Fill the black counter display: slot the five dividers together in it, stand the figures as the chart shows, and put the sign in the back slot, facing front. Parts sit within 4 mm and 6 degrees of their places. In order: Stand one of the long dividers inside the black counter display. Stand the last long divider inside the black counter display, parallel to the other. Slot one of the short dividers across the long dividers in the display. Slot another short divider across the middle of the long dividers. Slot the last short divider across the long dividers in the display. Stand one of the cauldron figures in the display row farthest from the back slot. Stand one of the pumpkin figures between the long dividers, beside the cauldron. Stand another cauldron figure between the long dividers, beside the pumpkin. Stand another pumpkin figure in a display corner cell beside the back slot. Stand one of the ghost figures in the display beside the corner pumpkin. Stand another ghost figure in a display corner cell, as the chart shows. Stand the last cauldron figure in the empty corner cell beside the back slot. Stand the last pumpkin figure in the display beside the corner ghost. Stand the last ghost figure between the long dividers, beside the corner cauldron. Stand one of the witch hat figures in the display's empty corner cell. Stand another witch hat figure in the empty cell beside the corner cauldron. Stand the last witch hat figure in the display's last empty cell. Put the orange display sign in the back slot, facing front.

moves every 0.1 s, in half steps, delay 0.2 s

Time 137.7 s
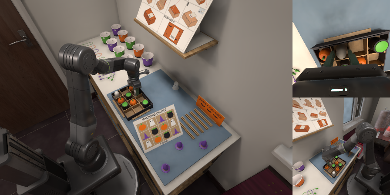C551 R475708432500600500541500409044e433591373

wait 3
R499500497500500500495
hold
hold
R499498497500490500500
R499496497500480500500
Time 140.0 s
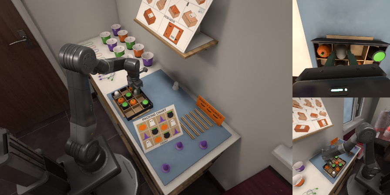C551 R475708432500600500565500424038e433591373

R523456504
R554466511500504500500
R585478517500506500512
R602490520500506500500
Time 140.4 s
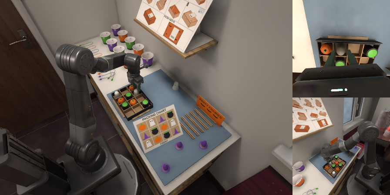C551 R477699432500600500565500424038e433589370

R605496522500506500500
R604498524501506498500
R604498524501506498500
R603496521
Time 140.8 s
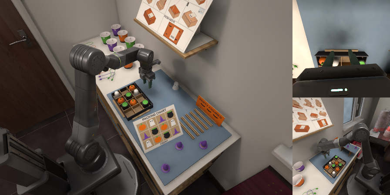C551 R497696437500600500561500421050e443595376

R603496521500504500500
R603498521500506500500
R602500523501506498500
R596502522501506498500
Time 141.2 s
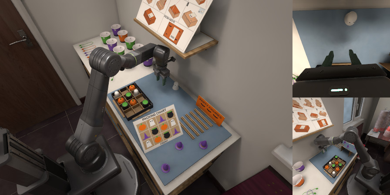C551 R520696442500600500558500419050e456605383

R583506516501506498500
R557512510
R531512507
R511506502
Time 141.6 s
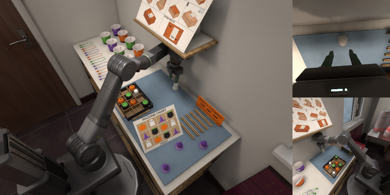C551 R541697447500600500555500416050e470619390

R503500499
hold
hold
R498510499
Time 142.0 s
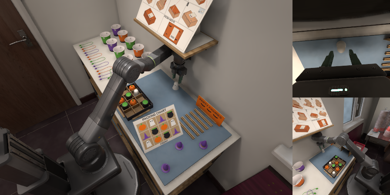C551 R545698448500600500554500416050e473623392

R497524498
R498536496
R499540497
R499534497
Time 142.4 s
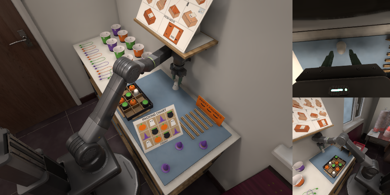C551 R545702448500600500554500416050e473623392

R498520499
R498508499
hold
hold
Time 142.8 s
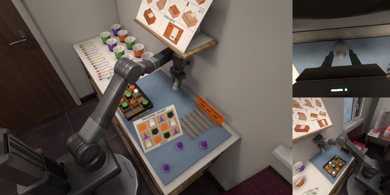C551 R545709448500600500554500416050e474625393

R499498497500502500477
hold
R499498497500500500500
hold
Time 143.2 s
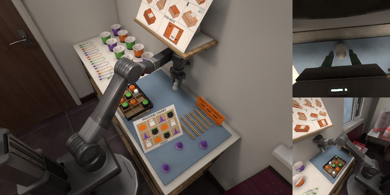C551 R545709448500600500554500416050e474625393

hold
hold
hold
R498498499500500500495
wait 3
R496484495
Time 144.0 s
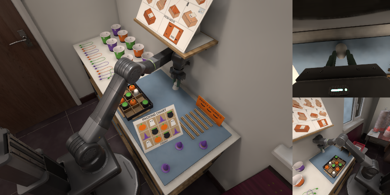C551 R545709448500600500554500416032e474625393

R486470487
R461462468
R435464448
R419466436
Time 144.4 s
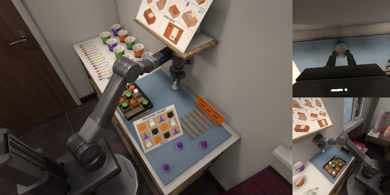C551 R543705446500600500554500416032e473623392

R414472433
R412476432
R413478431
R413478431
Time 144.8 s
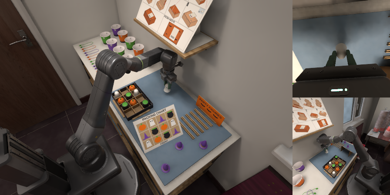C551 R526699433501600500554500416032e460605381

R410478431
R408476435
R410474436
R409482438
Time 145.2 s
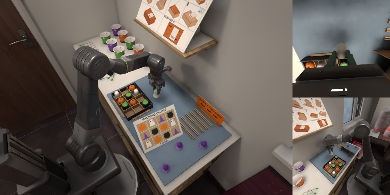C551 R507695419501600500554500416032e446592368

R410494436
R417506440
R429516447
R451522465
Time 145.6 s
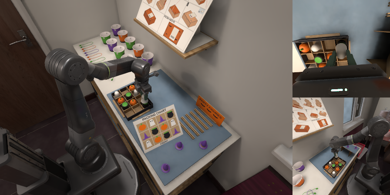C551 R487692405501600500554500416032e432584353

R474522480
hold
R498504499
hold
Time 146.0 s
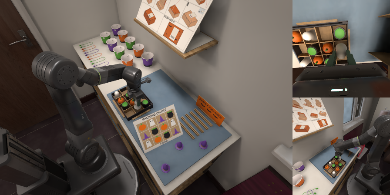C551 R478697399500600500554500416032e427581347

hold
hold
R500512500
R500526500
R499538497
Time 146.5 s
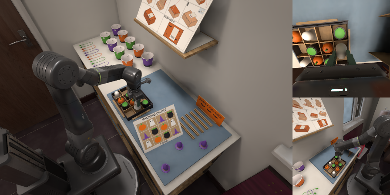C551 R478697399500600500554500416032e427581347

R499542497
R501536498
R500526500502500501510
R498514499500500500506
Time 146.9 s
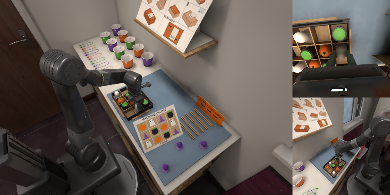C551 R478705399500600500554500416032e430583352

hold
hold
hold
hold
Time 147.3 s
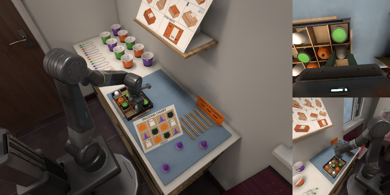C551 R478708399500600500554500416038e431584354

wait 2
R501480498
R500460496
R503442488
R508434475
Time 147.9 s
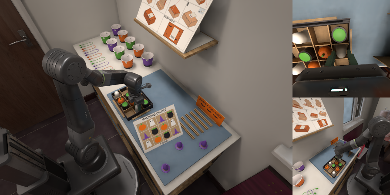C551 R478705399500600500554500416038e431583353

R515430451
R522430431500500500507
R526432420
R529440415500500500500
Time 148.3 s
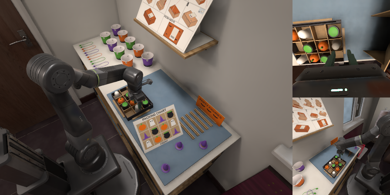C551 R481691391500600500554500416038e425580342

R534450411
R537462408
R541480406
R545498403
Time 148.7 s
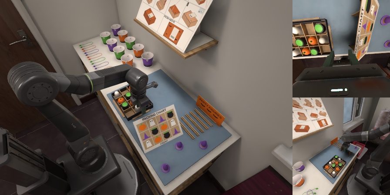C551 R487679373500600501554501416045e417579330

R547512404
R547524404
R546532406
R544536405
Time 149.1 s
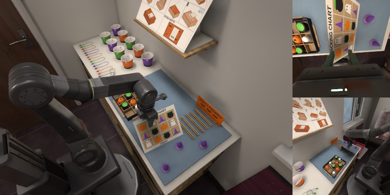C551 R497679353500600501554501416045e417579329

R543536407
R541538406
R541540406
R540540408
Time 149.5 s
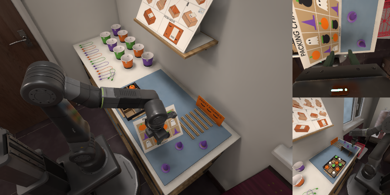C551 R506686333500600501554501416045e425579330

R538540416
R531540428
R520532449
R512524472
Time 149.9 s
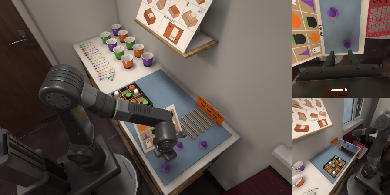C551 R514694314500600501554501416045e438582328

R504512489
hold
hold
hold
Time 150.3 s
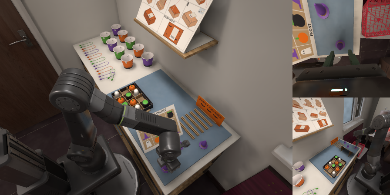C551 R516699308500600500554500416045e445583326

hold
hold
R498500503
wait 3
R500514504
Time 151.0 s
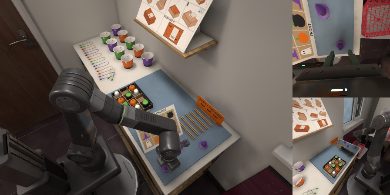C551 R516699308500600500554500416045e445583327

R499530509
R500546507
R501552503
R499544502
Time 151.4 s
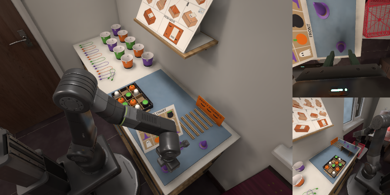C551 R516703310500600500554500416045e447584327

R497530501
R497514501
hold
hold
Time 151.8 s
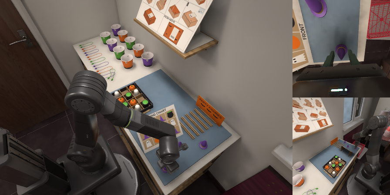C551 R516712310500600500554500416045e454586327

R500498500500500500478
hold
hold
hold
hold
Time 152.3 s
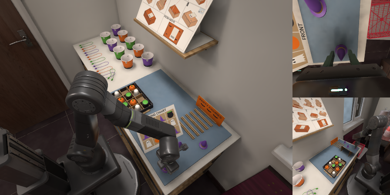C551 R517712310500600500554500416043e455587327

hold
hold
R497498501500500500495
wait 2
R494484503
R486468508
R457458521
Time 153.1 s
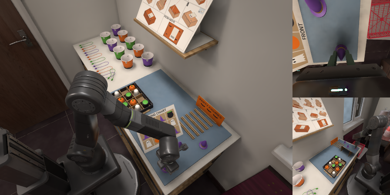C551 R516712310500600500554500416026e454587327

R429456535
R410460547
R405468551
R406474554
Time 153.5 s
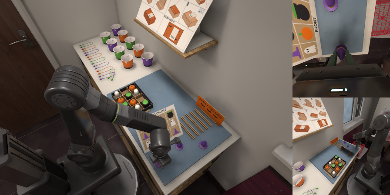C551 R506703315500600500554500416026e442582328

R407476557
R410480563
R415484571
R423488580
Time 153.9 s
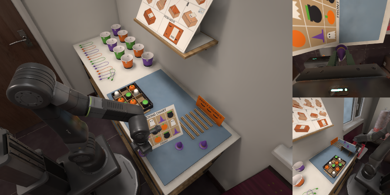C551 R486697327500600500554500416026e418579328

R434492589
R451494599
R465496607
R477498611
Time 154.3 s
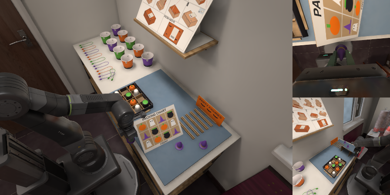C551 R470695344501600499554499416026e402580320

R484500614
R492502613
R496506614
R500512607
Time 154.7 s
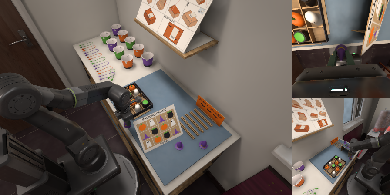C551 R466695368500600499554499416026e409579320

R501516593
R501518566
R502520536
R504512514
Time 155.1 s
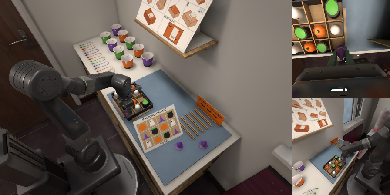C551 R465698388500600500554500416026e418579334

hold
R500500500
hold
hold
hold
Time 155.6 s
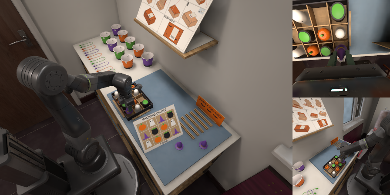C551 R466700391500600500554500416026e420580339

hold
hold
R501500498
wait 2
R499498497
hold
R501502498
R500514500
R500526500
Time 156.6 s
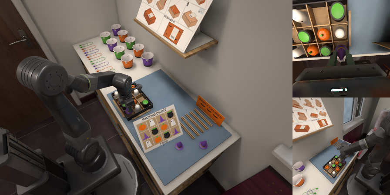C551 R466700391500600500554500416026e420580339

R500536500
R501542498
R499536497
R498526499500500500510
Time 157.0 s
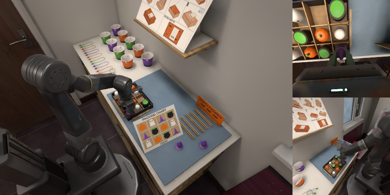C551 R466705391500600500554500416026e423580343

R498514499500500500505
hold
hold
hold
